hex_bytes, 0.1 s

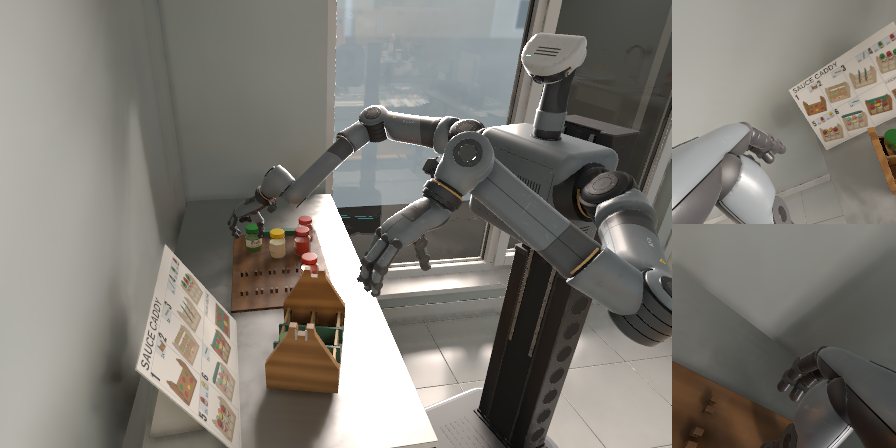R -263 675 1263, 1 99 17, -100 -1 7, 56, tips 17 11 123, 27 83 125, 6 83 124, -13 40 67. L 112 413 647, 0 100 0, 90 0 43, 96, tips 17 13 122, 29 -106 123, 6 -107 125, -18 -107 121. Camera 811, 1 45 89, 100 -2 0

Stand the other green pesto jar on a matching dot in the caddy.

6E582F8368067D47F96B1800800800800800800800800800800800800800800800800800800000800800800800800800800800800800800800
